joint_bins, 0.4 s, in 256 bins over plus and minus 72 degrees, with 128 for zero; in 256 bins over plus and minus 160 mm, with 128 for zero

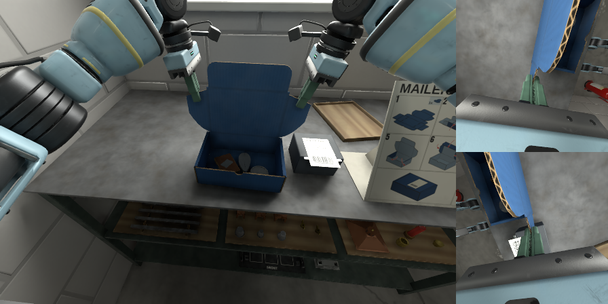R joints 127 20 -77 56 97 -99 -48, 643 -140 198, 2 22 -98, 100 -6 0, 2. L joints 123 14 -65 48 86 -105 -58, 656 141 194, 0 -20 -98, -100 6 -1, 2. Torso joints 383. Base. Head 6 44. Camera 204 8 429, 71 7 -70, 10 -100 0

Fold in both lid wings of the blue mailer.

130 137 124 155 124 137 204 1 124 140 128 160 125 134 207 0 127 128 128 128 128 128
